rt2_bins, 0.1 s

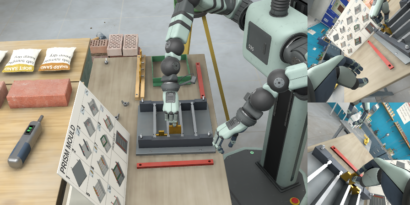R 544 116 103, 2 6 -100, 46 89 7, 0, tips 12 34 105, 13 47 106, 6 38 52, -8 36 47. L 466 330 148, 1 0 -100, -98 19 -1, 22, tips 13 -22 105, 17 -57 105, 3 -56 105, -11 -57 102. Base. Camera 996 1094 1065, -28 -73 -63, -92 40 -5

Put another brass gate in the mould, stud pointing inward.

0 128 128 126 128 128 128 255 128 128 128 128 128 128 128 128 128 128 128 128 128 128 128 128 128 128 187 128 128 128 128 128 128 128 128 128 128 128 128 128 128 128
